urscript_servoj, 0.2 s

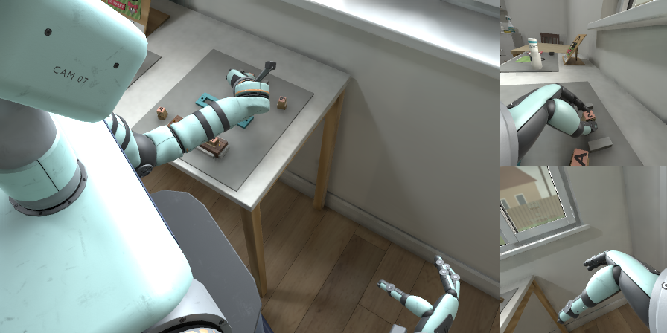R joints -10 55 -15 124 60 -17 63, 389 -210 163, 24 87 -43, 97 -24 6, 81, tips 13 -10 103, 18 89 104, 3 90 105. L joints 14 8 3 83 -23 -90 169, 486 432 27, 68 35 -64, 46 -89 0, 11, tips 13 -23 105, 13 -56 105, 5 -36 62. Torso joints 288. Base. Camera 85 -278 832, 26 49 -84, 84 -54 -6
servoj([-0.1754, 0.9553, -0.2691, 2.1609, 1.0539, -0.2895, 1.1081]) # right
rq_move(0) # right
set_thumb([0.013, -0.010, 0.103]) # right
set_index([0.018, 0.089, 0.104]) # right
set_middle([0.003, 0.090, 0.105]) # right
servoj([0.2440, 0.1405, 0.0469, 1.4407, -0.4055, -1.5781, 2.9504]) # left
rq_move(221) # left
set_thumb([0.013, -0.023, 0.105]) # left
set_index([0.013, -0.056, 0.105]) # left
set_middle([0.005, -0.036, 0.062]) # left
set_torso([0.288])
set_base([0.000, 0.000, 0.0000])

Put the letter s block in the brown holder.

servoj([0.2442, 0.1561, 0.0274, 1.4390, -0.3836, -1.5943, 2.9690]) # left
rq_move(239) # left
set_thumb([0.014, -0.030, 0.103]) # left
set_index([0.014, -0.049, 0.103]) # left
set_middle([0.005, -0.036, 0.060]) # left
